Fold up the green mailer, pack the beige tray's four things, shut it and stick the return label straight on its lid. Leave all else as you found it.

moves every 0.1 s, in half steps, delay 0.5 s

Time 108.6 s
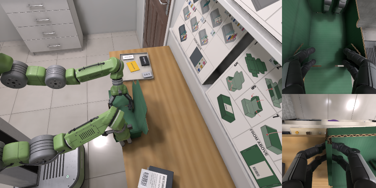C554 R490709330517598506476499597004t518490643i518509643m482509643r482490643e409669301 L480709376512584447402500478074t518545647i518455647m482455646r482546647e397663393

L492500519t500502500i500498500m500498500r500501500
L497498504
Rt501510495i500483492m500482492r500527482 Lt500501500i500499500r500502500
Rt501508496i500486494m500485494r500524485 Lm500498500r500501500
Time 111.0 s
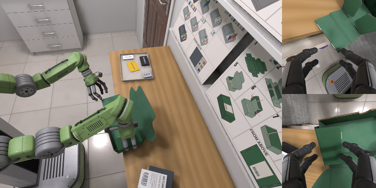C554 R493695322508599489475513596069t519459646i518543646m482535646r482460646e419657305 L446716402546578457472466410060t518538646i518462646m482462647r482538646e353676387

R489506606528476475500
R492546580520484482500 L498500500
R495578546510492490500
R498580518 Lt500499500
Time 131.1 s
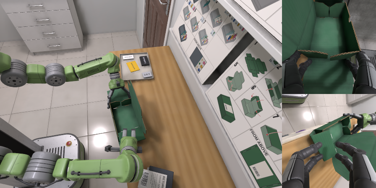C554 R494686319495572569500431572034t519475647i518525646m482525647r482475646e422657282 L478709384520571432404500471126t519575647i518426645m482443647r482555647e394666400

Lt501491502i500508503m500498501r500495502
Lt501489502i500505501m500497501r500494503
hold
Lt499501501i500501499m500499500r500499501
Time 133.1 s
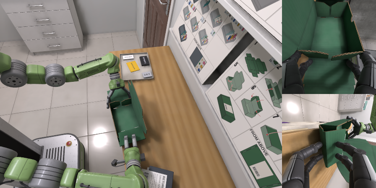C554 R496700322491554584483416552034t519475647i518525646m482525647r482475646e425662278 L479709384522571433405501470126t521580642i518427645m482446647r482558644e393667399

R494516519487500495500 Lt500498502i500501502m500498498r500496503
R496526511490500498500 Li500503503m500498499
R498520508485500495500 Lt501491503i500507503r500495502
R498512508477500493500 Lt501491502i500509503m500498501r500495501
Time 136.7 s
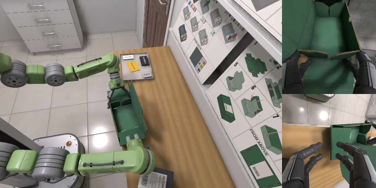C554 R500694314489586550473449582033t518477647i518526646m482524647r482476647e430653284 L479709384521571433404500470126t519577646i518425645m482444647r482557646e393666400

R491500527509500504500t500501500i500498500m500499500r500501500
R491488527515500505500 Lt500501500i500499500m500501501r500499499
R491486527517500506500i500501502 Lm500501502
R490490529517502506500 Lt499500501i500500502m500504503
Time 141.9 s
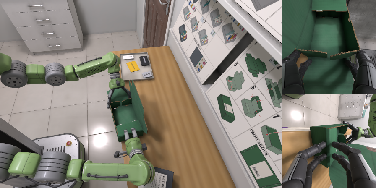C554 R495697329480557580482418554013t519486646i518515647m482515647r482485647e431656282 L479709384520571433404500471126t521574647i518424644m482443648r482555648e394666400

R499508506475500493500t500499501
R496512507467500491500m500498499
R497514505467500489500i500497499 Lt498502500i500502502m500502499r500501499
R497514505469500490500i500495499m500496499 Lt496502501i500506504r500502498
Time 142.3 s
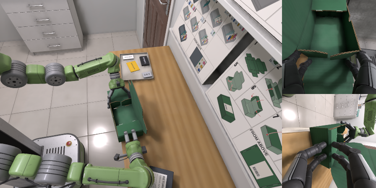C554 R494698329479550584485413547013t519486646i518515647m482515647r482485647e431657281 L479709384521571433404500471126t520574646i518425644m482443647r482556647e394666400

R497514504476500495500i500493499m500495499 Lt495498502i500506504m500502498
Ri500493499 Lt496497502i500506504m500503499
Rm500493499 Lt499493503i500507503m500503500
Ri500492498 Lt502492503i500508503m500504502r500499502
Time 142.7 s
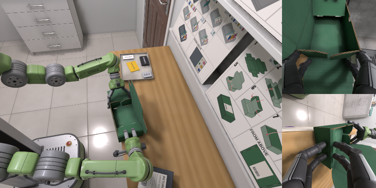C554 R495699329482563575481423560017t518485647i518518647m482517647r482485647e429657284 L479709384521571433404500471126t520574646i518425644m482443647r482555647e394667400

Rt500501499m500492498
R498508500i500492497 Lt503498500i500501499m500500501
R500512500i500491497m500492497 Lt505498499i500499498m500500501r500498502
R500518500 Lt506497500i500497498m500501502r500497503
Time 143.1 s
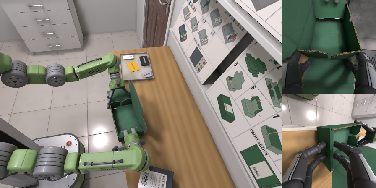C554 R494701330486575565477434571017t519485647i518518648m482518647r482485647e427658287 L479709384521571432405500470126t516578646i518424646m482444645r482557645e393667400

R500520500i500491497m500491497 Lt505496500i500500498r500496503
R500522502i500493497m500493498r500502499 Lt503496501i500502500m500502502
R498522502t500503499i500491497m500490497r500507498 Lt499497502i500503501m500503501
R498518500t500506498i500487495m500486495r500512496 Lt495497503i500503503m500503500r500497501
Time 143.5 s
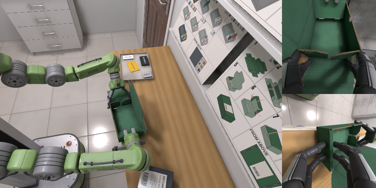C554 R494701330486575565477434571016t519485646i518517647m482517647r482485647e427658287 L479709384521571432405500470126t518576646i518425645m482444646r482557646e393667400

R498514500t500509497i500484494m500482493r500514495
Rt500506498r500512496
Rt500504499i500486495m500485494r500510497 Lt499499500i500503501m500501498r500500498
Rt500502500i500488496m500487495r500507498 Lt500498500i500505501
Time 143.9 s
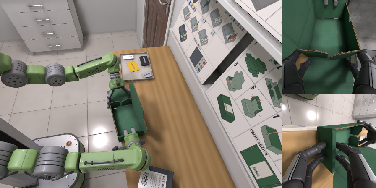C554 R494703331485575565477434571014t519486646i518516647m482517647r482486646e427659287 L479709384521571433404500470126t523575645i518424644m482444648r482556648e394667400

Rt499500500i500491497m500489496r500505499 L497516495m500501499r500501498
Rt500499500i500492497m500490496r500503499 L496504497t500499501i500501501m500500501r500500501
Rt500498501i500493498m500492497r500502500 L495492505502498500500t500500501i500498500r500500502
Rr500501500 L488488528510498502500t500501500i500498500m500499502r500501502
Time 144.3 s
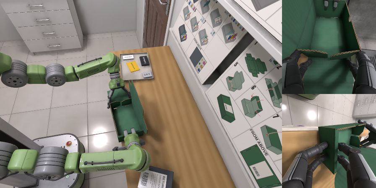C554 R495704330486575564477434572010t519490645i518515646m482516647r482489645e427659287 L479709384521571432404500471126t518576646i518424645m482444647r482556648e394667400

Rt500501500i500489496m500487495r500504499 L479488555518500504500t500502499i500498499m500498501r500502501
L464488566519500506500t500505497i500495497m500492501r500508501
Ri500491496m500489496r500503499 L455482562517500506500t500506496i500492495m500484499r500517499
Ri500492497r500503500 L450464537513502505500t500502498i500495497m500482497r500518497
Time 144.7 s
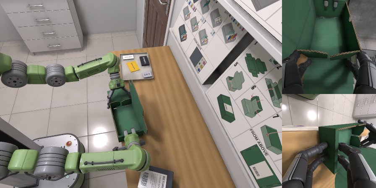C554 R495704330486575564477434572011t518489645i518515647m482517647r482489645e427659287 L479709384521571433404500470126t518577646i518424645m482443646r482556646e393667400

L452446505507502504500t500498500i500498499
Rt500503499i500491496m500488495r500505499 L471438474505500503500t500496502i500502502
Ri500490496 L491442453505500503500i500504502
L504454452504502503500i500505503
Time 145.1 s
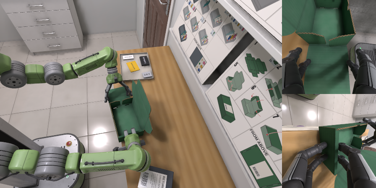C554 R495704330486575564477434572011t518488645i518514647m482516647r482489645e426660287 L474707394519578440405500469126t518579645i518421644m482440647r482560647e391666401

L508466461502502502500
Rt500504499m500488496r500506499 L504482478
Ri500490496m500487495 L501492494
hold
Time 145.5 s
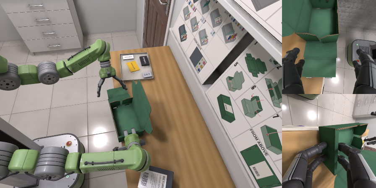C554 R495704330486575564477434572011t518488645i518514646m482516647r482488645e426660287 L465697396518583447405501469126t518579644i518417641m482423645r482577645e385663400

Rm500488496
Rt500503499i500491497m500490496r500504499
Rt500502499i500492497
Rt500501499i500493498m500491497r500502500 L498500502
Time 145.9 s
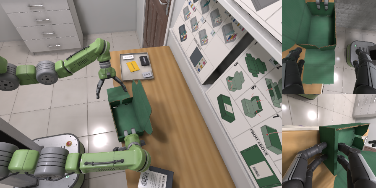C554 R495704330486575564477434572010t518488645i518514646m482515646r482489645e426659287 L466689388517584449405500470126t518578645i518421644m482422644r482577645e386659396

Rm500492497
Rt500502499i500492497m500490496r500503500 L498500502
Rt500505499i500489496m500487495r500506499
Rt500506498i500488495m500485494r500508498
Ri500487495
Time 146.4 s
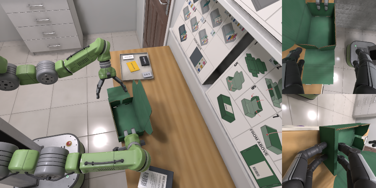C554 R495704330486575564477434572010t518488645i518514646m482515646r482489645e426660287 L467689388516584448405500470126t518578645i518422644m482422644r482577645e387659396

Rt500504498i500489495m500487495r500507498 L504498489t500494502i500506502m500505502r500496502
Rt500503499i500491496m500489496r500505499 L517496467502500500500t500489502i500511502m500510502r500490502
Ri500492497m500490496r500504499 L528494442504502501500t500489501i500511502m500511502r500489502
L538494424506502501500t500492500i500510501m500510501r500489501
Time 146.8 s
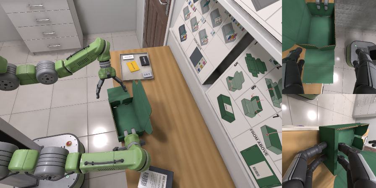C554 R495704330486575564477434572011t518487645i518514646m482515646r482488645e426660287 L466689389516584448405500470126t518578645i518422644m482422644r482577645e386659397

Rm500489496 L544492413506500501500t500497500i500511500m500511500r500489500
L548490406506500501500t500493500i500512500m500512500r500489500
L550494404506502501500t500493500i500512500m500511500r500489500
L550498404506502499500t500492500i500506500m500505500r500496500
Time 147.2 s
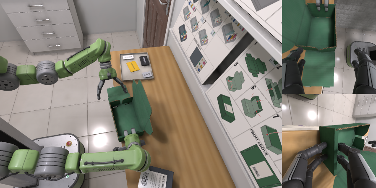C554 R495704330486575564477435572010t518488645i518513646m482515646r482488645e426660287 L468689386516584449405500470126t518573646i518427646m482426646r482574646e388659395

L550504402506500499500t500493500i500506500m500505500r500496500
L547508401506500499500t500493500m500504500r500496500
L539508406506500499500t500501500i500507500m500506500r500494500
L530506412504500499500t500490501i500521499m500521499r500478499
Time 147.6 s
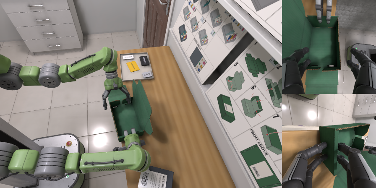C554 R495704330486575564477434572010t518488645i518513646m482515646r482488645e426660287 L478688367514587452404499471107t518564647i518441646m482441647r482559647e396656388

L523504427504500499500t500498500i500499500m500501500r500499500
L515502446t500493500i500505500m500506500r500494500
L509500467500500498500t500502499i500489500m500490500r500510500
hold
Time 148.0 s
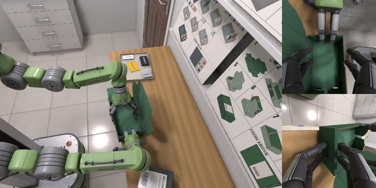C554 R495704330486575564477434572010t518488645i518513646m482515646r482488645e426660287 L487689349512589456404499472091t518555647i518448646m482447647r482553647e406651378

L498498500
Li500497500
L498500502500500500500
hold
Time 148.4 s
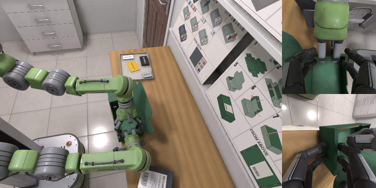C554 R495704330486575564477434572010t518488645i518513646m482515646r482488645e426660287 L494690330511591459404500473076t518549647i518456647m482457647r482544647e412645369

hold
L498506502
L498514500
L498518500
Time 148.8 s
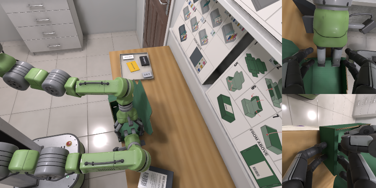C554 R495704330486575564477434572010t518488645i518513646m482515646r482488645e426660287 L495690328512591459404500473084t518550646i518450646m482451647r482549647e412645368

L500514500
L498514502
L496518501
L496522501m500498501
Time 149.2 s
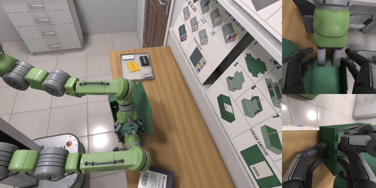C554 R495704330486575564477434572010t518488645i518513646m482515646r482488645e426660287 L495691328511591459404500473084t518550646i518450646m482450647r482550647e412645368

Rt500503499i499493497m499491496 L496526499
Rm499492497
Ri499494498m499492497 Lm500497501
Ri499494498m499492497 L495524503
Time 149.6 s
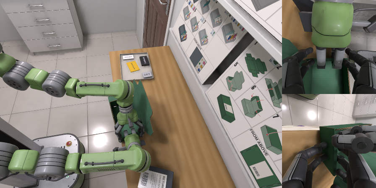C554 R495704330486575564477434572010t518488645i518513646m482514646r482488645e426659287 L495693328512591459404501473084t518550646i518450646m482451646r482550647e412646368

Lm500496501
Lr500499501
L493514503
L493504503m500495501
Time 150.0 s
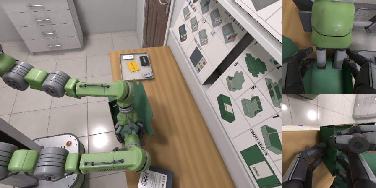C554 R495704330486575564477435572009t518487645i518512646m482513646r482488645e427659287 L495694327513591460404502473084t518550646i518450646m482452646r482550646e412647368

L496494501r500499501
L495482505
L491472527
L483470552m500502499
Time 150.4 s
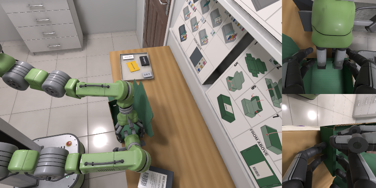C554 R495704330486575564477435572009t518487645i518512646m482513646r482488645e427659287 L495694327513591460404502473084t518550646i518450646m482452646r482551646e412647368

L476478577r500500499
L470490596498500500500m500503499
Ri499494497m499493497 L467500612490500498500m500501500
R495504505498498500500i499494497m499493497r499503499 L464504617482502496500r500501500
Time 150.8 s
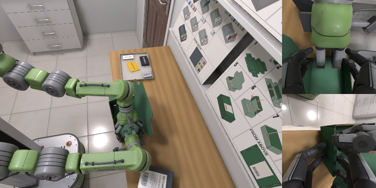C554 R495705330486575564477434572009t518488645i518513646m482514646r482488645e426660287 L495692328512591460404500473084t518550646i518450646m482447647r482550647e412646368

R495502505484498497500i499494497m499493497 L464508619480502496500
R494498507471500492500i499492497m499491497r499504500 L464510617480500496500
R494496507463500490500t500504499i499491497m499490497r499505500 L468508608480500496500
R494496507461500490500t500504498i499490496m499490496r499506498 L471506594482500496500
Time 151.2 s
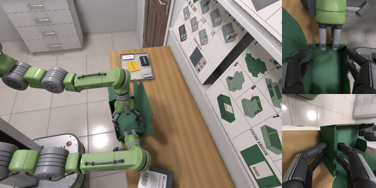C554 R495705330486575564477434572009t518488645i518513646m482514646r482488645e426660287 L490688343512590459404501473084t518550646i518450646m482449646r482549647e407648376

R495498505460500488500i499492497m499492497r499506498 L477504575486500497500
R495498503462500488500t500503499i499496499m499495498r499503499 L481504551490500498500
R498498502477500493500t500502500i499498500m499497499r499502500 L491502527
R498498500492500498500t500502499i499498500m499497499 L496500507
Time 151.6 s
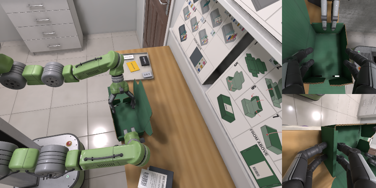C554 R495705330487580558475440576009t518488645i518513646m482514645r482488645e425660290 L484689364515585449404501473084t518550646i518450646m482450646r482550647e399654390

Rt500501499i499499500m499498499r499502499
Rt500500499i499500500m499499500r500501500
Rt500499500i499501500m499500500r500500499
Rt500501500i499499500m499498500r500501499
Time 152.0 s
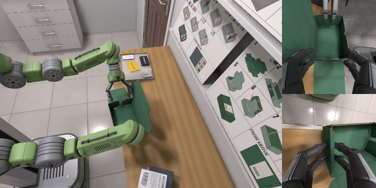C554 R494704331495595530471470591007t518488645i518511645m482512645r482489646e423659297 L479690384518577438404500473084t518550646i518450646m482450647r482550647e395655398

R496500499t500503500i500495498m500495499r500506498 L496498499
Rt500505499i500491497m500492497r500509497
Rt500504499i500493497r500508497
R496498499t500501499i500496498m500496498r500504498
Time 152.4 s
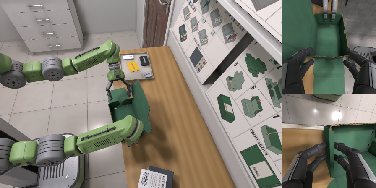C554 R494704331496596526471474592009t518487645i518512646m482512645r482488646e423659298 L478690385518577438404500473084t518550646i518450646m482450647r482550647e395655399

Ri500498499m500498499r500502499 L498498500
Rt500499500i500499500m500499500r500501499
Ri500499500r500501500
Rt500501500i500499500m500499500r500501500
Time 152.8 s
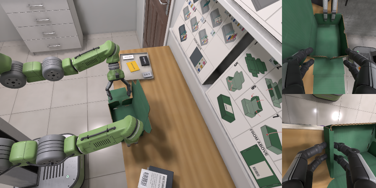C554 R494704331496596526471474592007t518488645i518511645m482512645r482489646e423659298 L478690385518577438404500473084t518550646i518450646m482450647r482550647e395655399

Rt500501500i500500499m500500499r500499500
Rt500499500i500501500m500501500
Rt500498500i500502500m500502500r500498500
Rt500497500i500503500m500503500r500497500
Rt500494500i500507500m500506500r500493500
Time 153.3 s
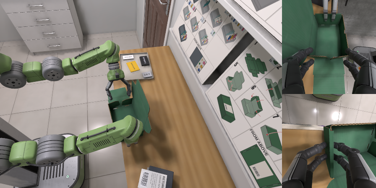C554 R494704331496596526471474592009t518487645i518512646m482512646r482488646e422659298 L478690385518577438404500473084t518550646i518450646m482450647r482550647e395655399

Rt500495501i500507501m500506501
Rt500496501m500505501r500495501
Rt500498501
hold
Rt500499500i500501500m500501500
hold
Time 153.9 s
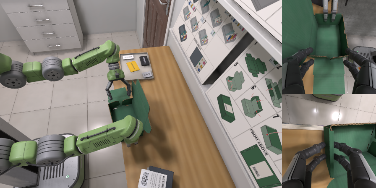C554 R494704331496596526471474592018t518482646i518516646m482517646r482483646e422659298 L478690385518577438404500473084t518550646i518450646m482450647r482550647e395655399

hold
R498466500t500495500i500505500m500505500r500495500 L485498515t500494500i500506500m500506500r500494500
R497436504500502500500t500491500i500509500m500509500r500491500 L471498533500498500500t500489500i500511500m500511500r500489500
R494432517501516506500 L459498543499482506500t500496500i500506500m500506500r500494500
R489448533502534513500m500506500 L456498546499464514500t500489499i500518498m500518498r500482498
R488466538503548517500 L454504546498456518500t500502500i500503500m500503500r500497500
R490484539504558521500i500501500 L453510541496456518500t500497500i500502500m500502500r500498500
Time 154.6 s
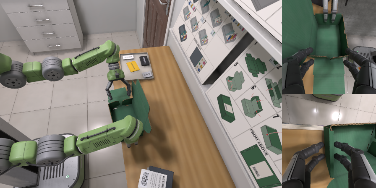C554 R494704331496596526471474592026t518479647i518521647m482521646r482479647e422659298 L478690385518577438404500473084t518550646i518450646m482450647r482550647e395655399

R490494537503562523500 L450520533495456515500t500499501m500497501
R490496539503562525500 L450528527493456515500t500497500
R490496539503562525500 L449534518493454513500
R490496539503562525500 L451538512491454513500
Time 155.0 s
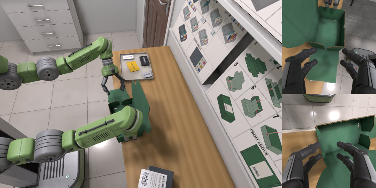C554 R493691336495596528489472595043t518470647i518529647m482529646r482471647e423652300 L470690395524578442410494456060t518540646i518463646m482463646r482537646e387656400

R491500537501560527500 L451542509491456513500
R491508535500560529500e504494511 L453546509489454512500e443532470
R492520529500562529500 L460550508488454510500
R494530521501560527500 L466554505488458508500
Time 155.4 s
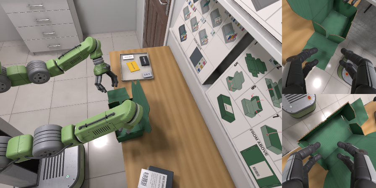C554 R491690345492594533538473588044t518470647i518530647m482530646r482470647e423647302 L460695402534578448432482429060t518538647i518462646m482462647r482538646e374660398

R498542512502550523500 L475552503493472507500
R497556504500538518500 L483552503497486504500
R498560500500522510500 L492544500
R498556498 L496534499
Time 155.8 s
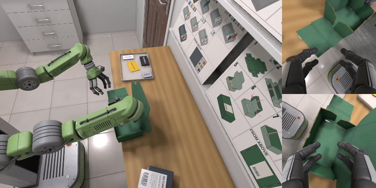C554 R489691353489592537577485561044t518470647i518530647m482530646r482470647e424644305 L450705405544578456462472412060t518538646i518462646m482462647r482538646e360666391

R498542498 L498518500
R498528500500500500500
R498522500
R496522499
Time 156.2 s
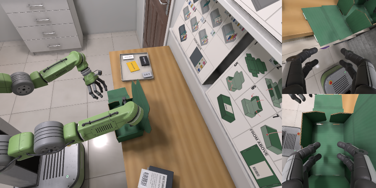C554 R489701355487590541595499532044t518470647i518530647m482530646r482470647e424646305 L446716406548578460480466408060t518538646i518462646m482462647r482538646e352671387

R496522497
R496522497
hold
Rm500501501
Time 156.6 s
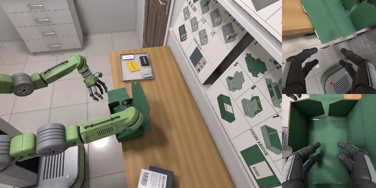C554 R489709356487590541595500530044t518470647i518530647m482530646r482470647e424650305 L445720406548578460479466408060t518538646i518462646m482462647r482538646e352672386

R495522497
Rm500502502
Rr500503502
L502500498
